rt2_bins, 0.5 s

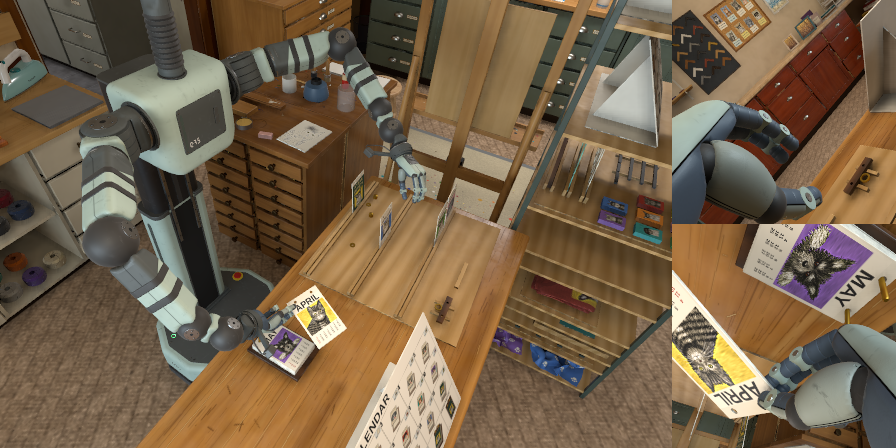R 523 -157 151, 27 96 2, -28 10 -95, 0, tips 13 34 104, 19 44 105, 7 43 105, -8 29 54. L 618 262 266, 32 -35 -88, -85 31 -43, 33, tips 13 -17 105, 20 -62 105, 5 -61 105, -8 -34 55. Base. Camera 915 -620 1048, -37 61 -71, 83 55 4

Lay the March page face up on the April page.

0 119 53 90 104 87 179 255 128 128 128 128 128 128 128 128 128 128 128 128 150 189 101 157 155 180 151 128 128 128 128 128 128 128 128 128 128 128 128 128 128 128
